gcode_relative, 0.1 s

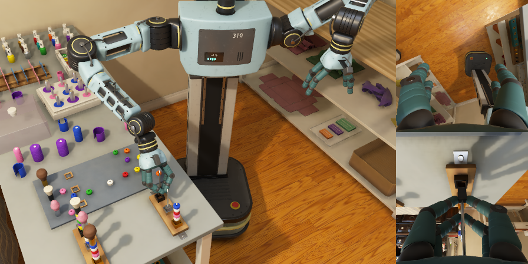R 520 -246 77, 52 25 -82, -44 90 0, 10, tips 18 -12 130, 19 14 130, -19 6 128, -19 -6 128. L 385 277 361, 0 0 -100, 0 -100 0, 112, tips 19 66 131, 19 -66 131, -19 -66 131, -19 66 131. Base. Camera 1333 -246 1076, -73 10 -68, 10 99 4

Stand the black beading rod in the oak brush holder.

T1 G91 G1 X0.0 Y-0.5 Z-1.9 A0.2 B0.0 C0.0 S0.0
